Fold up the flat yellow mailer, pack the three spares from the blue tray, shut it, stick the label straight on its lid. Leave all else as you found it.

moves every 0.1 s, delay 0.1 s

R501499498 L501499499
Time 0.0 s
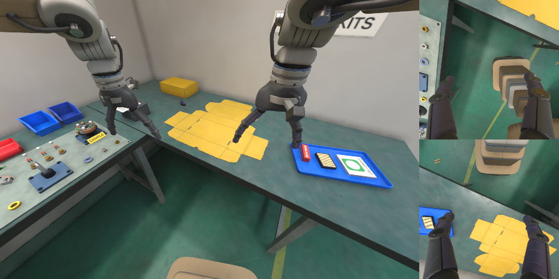C542 R536563314500600500401500514126t500426646i500574647e568489266 L442571331500600500599500486126t500575646i500426647e411494286 E508542

hold
hold
L501498498
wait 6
R501497499 L500496498
R501490499e499498506 L500490498e500496504
R501482498e500492508 L501482498e500490506
R501476498e499487507 L501476499e501485505
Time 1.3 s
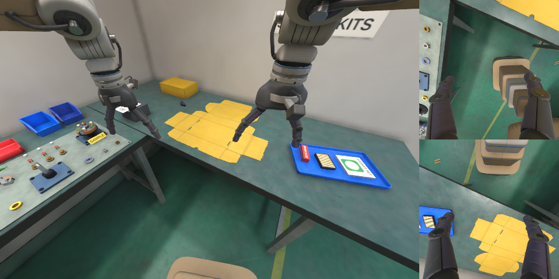C542 R536562314500600500401500514126t500426646i500574647e568491268 L442570332500600500599500486126t500575646i500426647e410495287 E508542

R501472498e495485505 L501471499e503483504
R501474498e494484504 L501473499e503483504
R501476498e495482502 L501475498e503482504
R501477499e496481501 L501476499e503482503
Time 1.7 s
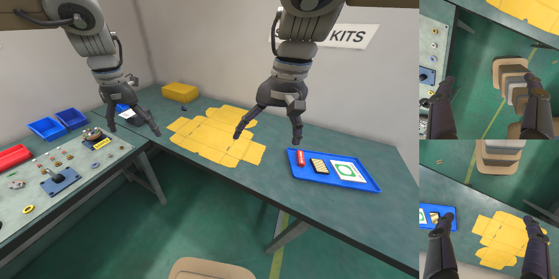C542 R536561316500600500401500514126t500426646i500574647e567493270 L442569333500600500599500486126t500575646i500426647e410497289 E508542

R501477498e496481501 L501477499e503481502
R501477498e497480501 L501477498e503480502
R501479498e498480501 L501478498e503480502
R501483499e500482502 L501482499e502482503
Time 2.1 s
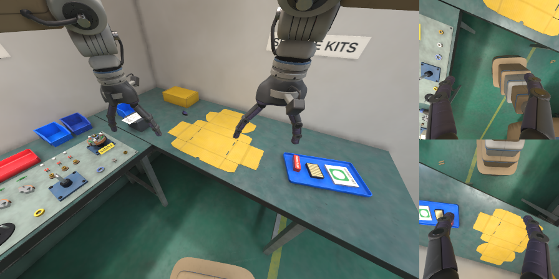C542 R536561316500600500401500514126t500426646i500574647e567494271 L442569334500600500599500486126t500575646i500426647e411499290 E508542

R501491499e501489503 L501490499e502489503
hold
R501499498
hold
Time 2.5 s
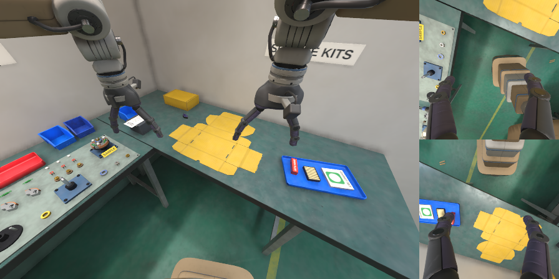C542 R536563317500600500401500514126t500426646i500574647e567494272 L443572334500600500599500486126t500575646i500426647e411498291 E508542

hold
hold
R506501496504492500500t500512500i500488500e516496496 L508498493500489498500t500488500i500512500e501498498
R511505494508484500500e531491491 L515498488499477496500e498495495
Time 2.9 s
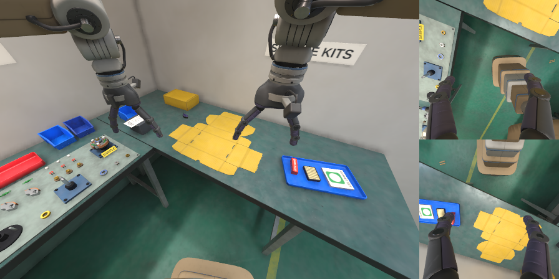C542 R537563317500600502401500510126t500428647i500571647e570493271 L444571334501600500600499492126t500572646i500428647e410498290 E508542

R514515493510481501500t500511500i500489500e538495492 L521498483499468494500t500489500i500511500e496494492
R513527493509482501500t500507499i500490499e536505499 L523499482499464493500t500493499i500510499e492497494
R511541494508484501500t500506500i500491500e532516508 L524502481498462492500t500494500i500511500e489501496
R508547496507486501500t500505500i500496500e527524514 L524505482498461492500t500494500i500511500e488506500
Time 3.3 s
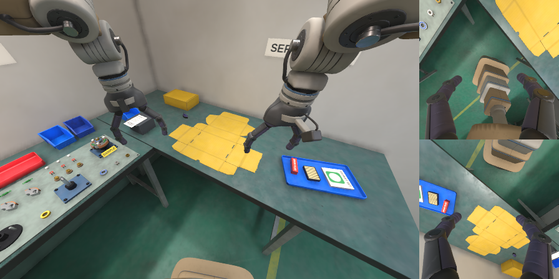C542 R541572316498599513401500486101t500440646i500558647e582492269 L451571328509600501594491534101t500560646i500442647e407496288 E508542

R507546496505489501500t500501500i500499500e521527515 L524514482498461492500t500494500i500512500e487514505
R506537496504491500500t500505501i500484500 L524522481498461492500t500493500i500512496e488519509
R504521497503495500500t500501500i500498500 L523528480498461492500t500493500i500512492e491523514
R501506498t500502500i500497500 L522530481498462492500t500492500i500513485
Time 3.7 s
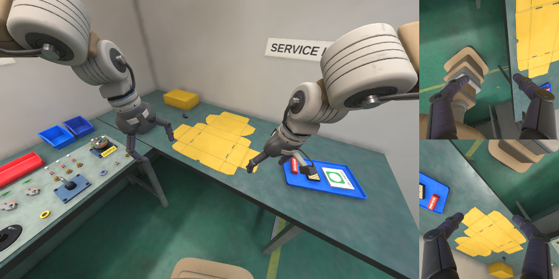C542 R544590314495598520404501471084t500446647i500547647e592502274 L463581320519598507553484583075t500551646i500459643e401503290 E508542

Rt500501499i500506499 L521528483498465493500t500492498i500511487
L518523485498471494500t500492494i500510491
L511512491499483496500t500492491i500510497
L504504496t500490488i500506499
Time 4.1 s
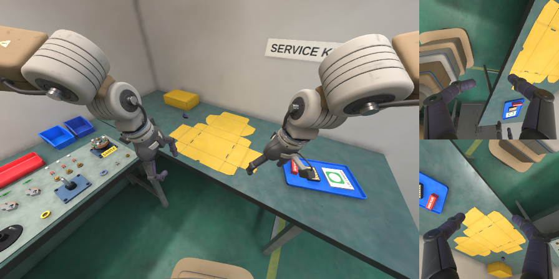C542 R544591314495598520404501471089t500447646i500552646e592503275 L470591315523596514515483597051t500540641i500472631e403509295 E508542

Ri500501500 Lt500489489i500505500
Lt500491493i500505500
Lt500493497i500504500
Lt500494499
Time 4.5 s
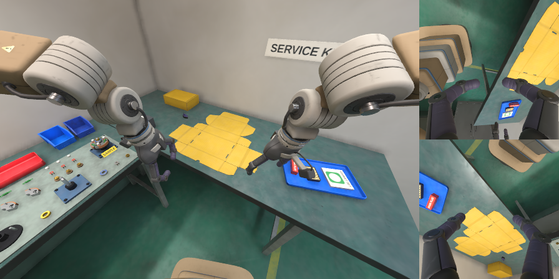C542 R544591314495598520404501471089t500447646i500553646e592503275 L470591315523596514514483597033t500529630i500478631e403509295 E508542

R501498498 L500498498t500495500
L500497498
R501498498 Lt500494498i500506497
Lt500497500i500500501
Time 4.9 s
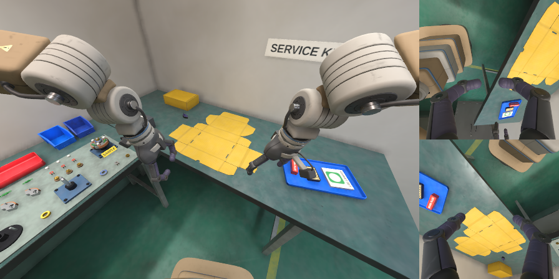C542 R544591314495598520404501471089t500447646i500553646e592503275 L470591314523596514514483597026t500523630i500480630e403509295 E508542

Lt500496498i500507497
Lt500500501i500497502
B501502498
Li500496502 B506508494
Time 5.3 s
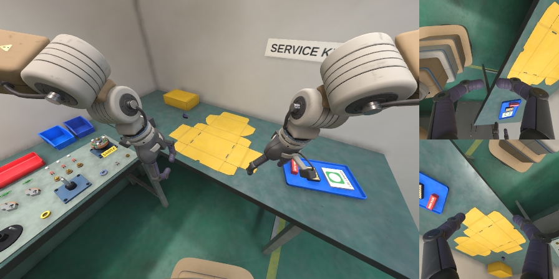C542 R544591314495598520404501471089t500447646i500553646e592503275 L470591314523596514514483597022t500520630i500482630e403509295 E508542

B513516488
Li500499500 B520525481
B525533475
B531539470
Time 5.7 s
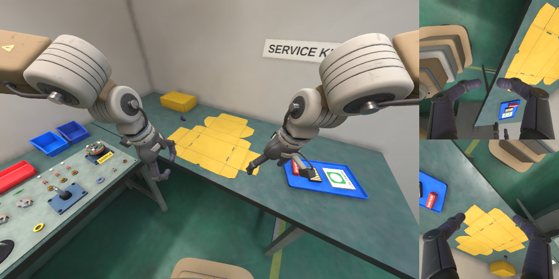C542 R544591315494598520404501471089t500447646i500553646e591503275 L470591315523596514514483597024t500521630i500480631e402509296 E508542

B536545465
B540549461
B543553458
B544554458
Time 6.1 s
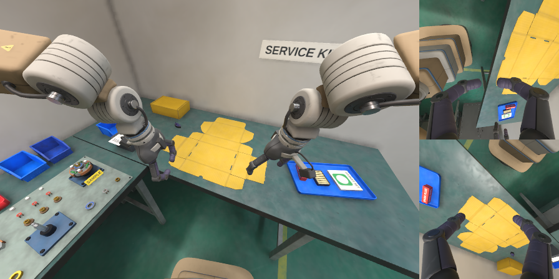C542 R544591315495598520404501471089t500447646i500553646e594503274 L470591315523596514514483597025t500521630i500479631e404509292 E508542

B543553459
B542552459
B539549462
B535544466
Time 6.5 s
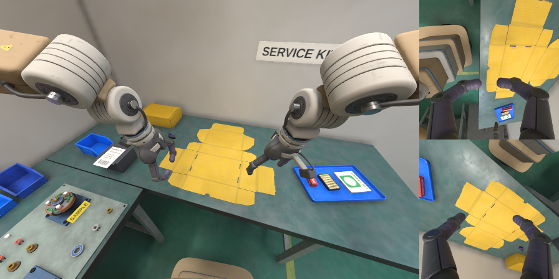C542 R544591314495598520404501471089t500447646i500553646e594503273 L471591314523596513514483598025t500521630i500479631e405509291 E508542

B532539469
B525531476
B519524481
B512516488
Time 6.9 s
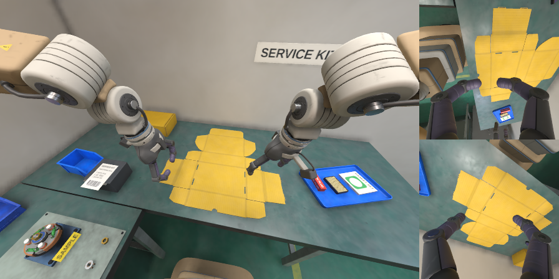C542 R545591314495598520404501471089t500447646i500553646e594503273 L471591314523596513514483598025t500521630i500479631e404509293 E508542

hold
hold
hold
hold
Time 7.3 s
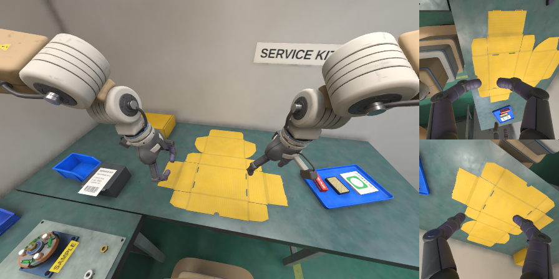C542 R544591314495598520404501471089t500447646i500553646e593502274 L471590314523596514514483597025t500521630i500479631e403509295 E508542

hold
hold
hold
hold
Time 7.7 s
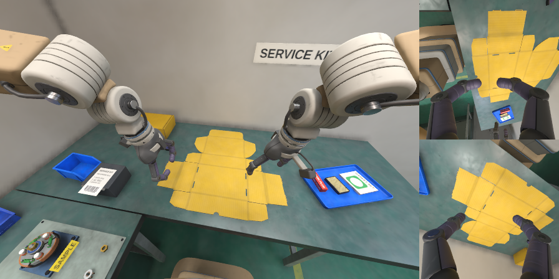C542 R544591314495598520404501471089t500447646i500553646e592503274 L470591314523596513514483597025t500521630i500479631e403509295 E508542

E499501
E489509
E473521
E464528
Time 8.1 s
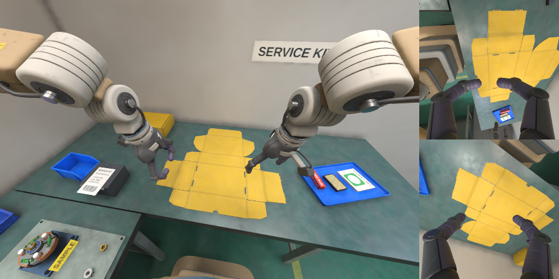C543 R542590315494598520405501469089t500447646i500553646e591502277 L468590314523596514512483598025t500521630i500479631e401509293 E507543

E470524
hold
hold
hold
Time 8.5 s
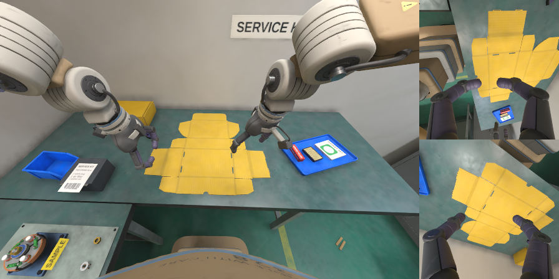C549 R531588320492598519409501458089t500447646i500553646e584500288 L458588310521596517501483599025t500521630i500479631e394506282 E500548

hold
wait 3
B504501498
B511502495
B513502494
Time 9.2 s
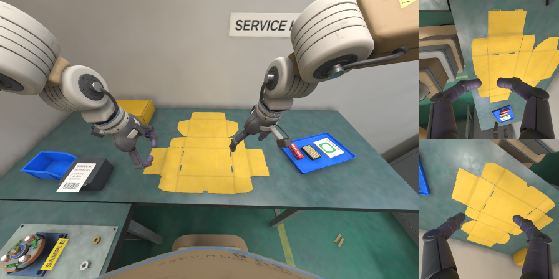C549 R531588321492598519409501458089t500447646i500553646e584500289 L458588310521596517500483598025t500521630i500479631e394506282 E500548

B509501496
hold
hold
hold
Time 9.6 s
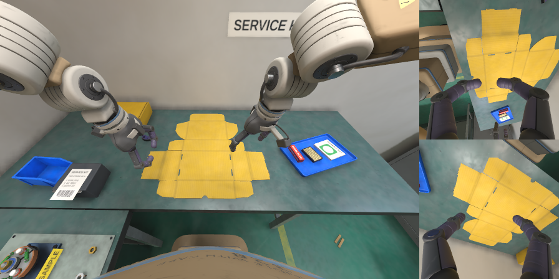C549 R531588320492598519409501458089t500447646i500553646e585500287 L458588310521596516500483599025t500521630i500479631e394506280 E500548

hold
hold
R500501500e502509505 L501500500e499509504
R500505498e507531514 L501505498e496532512
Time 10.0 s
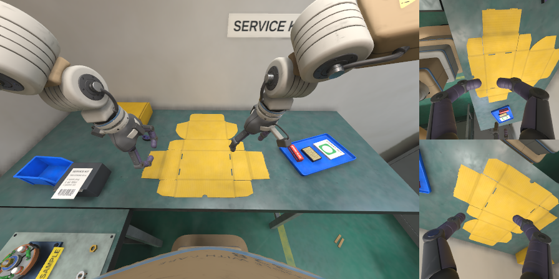C549 R531588321492598519409501458089t500447646i500553646e585501289 L458588310521596517500483599025t500521630i500479631e394507282 E500548

R500511498e508550519 L500511498e496551517
R501513500e505552518 L500513499e499554517
R501507499e502533511 L500507500e502536512
hold
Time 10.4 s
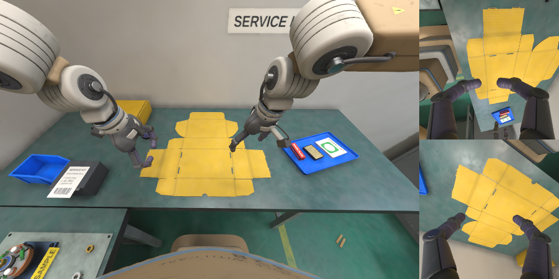C549 R531588320492598519409500458090t500447646i500553646e587512294 L458588310521596517500483599025t500521630i500479631e393519287 E500548

hold
hold
hold
R492512509e489502503 L512511494e510499505
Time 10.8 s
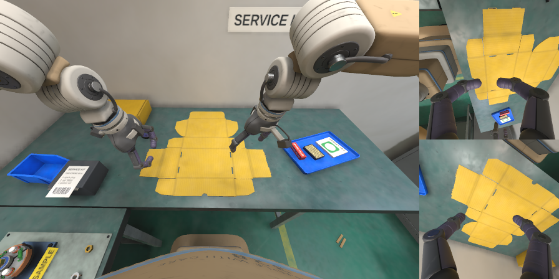C549 R531588320492598519409501458090t500447646i500553646e587515295 L458588310521596517500483598025t500521630i500479631e393522288 E500548

R482526518e478503506 L523523488500500501500e521495510
R475537525e466505507 L532532484e534494515
R472541529e462513509 L536536481500500501500e543493516
R472543530e461525510 L537538480500500501500e550502517
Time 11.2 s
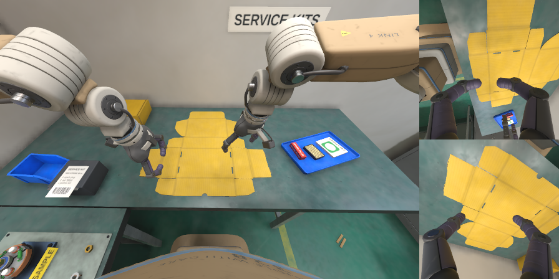C549 R525598326492598519409501458090t500447646i500553646e579515297 L466596306520597517501483599025t500521630i500479631e401520292 E500548

R474543527501500501500e463532508 L537537481500500501500e552514517
R478543521 L536536483501500501500
R483540514 L534532485
R489535508 L531528488501500499500
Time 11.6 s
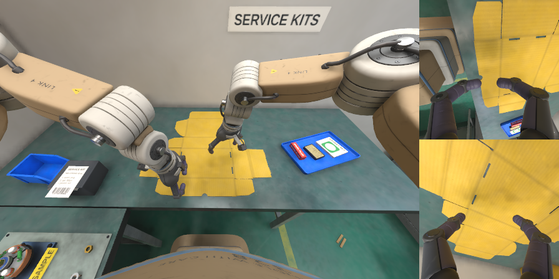C549 R514616338492598518409501458090t500447646i500553646e563527300 L481613299517597517501483598025t500521630i500479631e423524299 E500548

R494528503 L528524491
R497516500 L524521493501500499500
L519516495501500499500
L511508497
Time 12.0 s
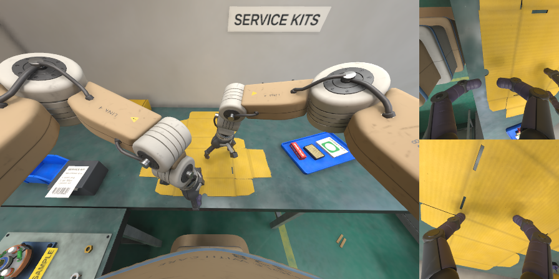C549 R511628340492598519409501458090t500447646i500553646e557536300 L493624295518597518501482598025t500521630i500479631e437533301 E500548

L504502498
hold
hold
R500499499 L500499499
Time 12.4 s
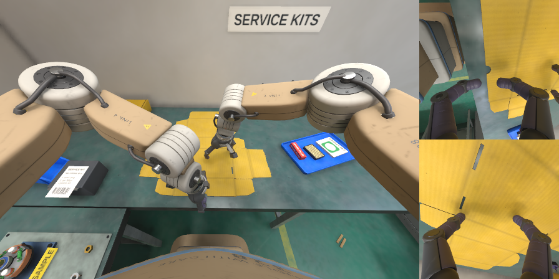C549 R510628340492598519409501458090t500447646i500553646e557536300 L496627295518597518501481598025t500521630i500479631e440536301 E500548

R500500499
R500506499
R500512499
R500513499
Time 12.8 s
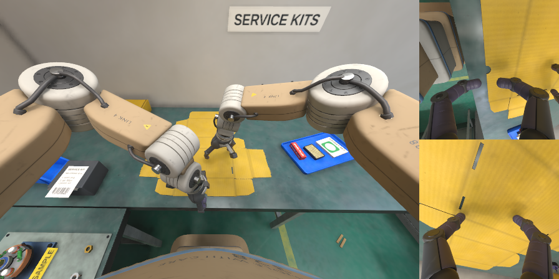C549 R510630340492598519409500458090t500447646i500553646e557538300 L496627295519597518501481598025t500521630i500479631e440536301 E500548

R501510499
Ri500500501
R501510499i500500502
hold
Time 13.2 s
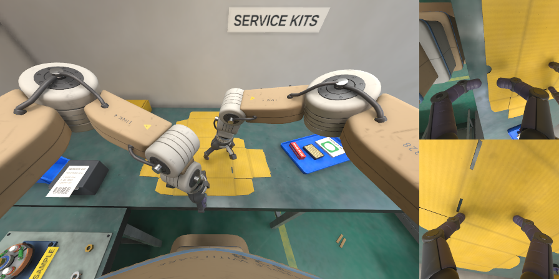C549 R510631341491598519409500458090t500447645i500553645e557539301 L496627295518597518501481598025t500521630i500479631e440536302 E500548

Rt500500501
hold
Ri500501502
L502500500
Ri500501503 L511508504499500500500
L519516507497500500500
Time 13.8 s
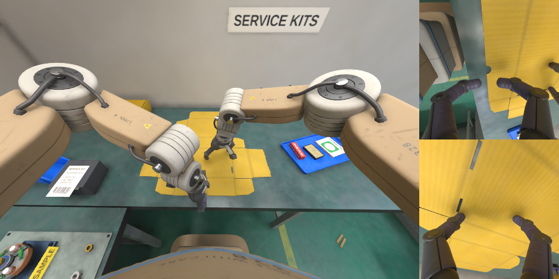C549 R510631341491598519409500458089t500447646i500553646e557539301 L497627296519597518501481598025t500521630i500479631e440536302 E500548

Rt500499501 L514517506
Rt500499501 L505513502
R500510499i500501502 L500508500
L499504501
